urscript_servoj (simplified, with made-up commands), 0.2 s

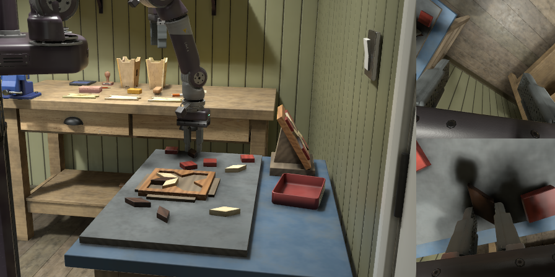R joints -11 55 47 60 0 19 -48, 453 -114 40, 0 0 -100, -85 53 0, 26. L joints -9 19 7 116 0 38 9, 404 138 343, 0 0 -100, 0 100 0, 94. Torso joints 859. Base. Camera 14 -1547 488, 31 91 -27, 95 -32 1
right: servoj([-0.1874, 0.9520, 0.8155, 1.0447, 0.0081, 0.3275, -0.8331])
right: rq_move(184)
left: servoj([-0.1511, 0.3339, 0.1244, 2.0234, -0.0070, 0.6608, 0.1562])
left: rq_move(0)
set_torso([0.859])
set_base([0.000, 0.000, 0.0000])

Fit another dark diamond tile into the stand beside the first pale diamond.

right: servoj([-0.1855, 0.9169, 0.8229, 1.0705, 0.0069, 0.3301, -0.8339])
right: rq_move(195)
set_base([0.000, 0.000, 0.0001])
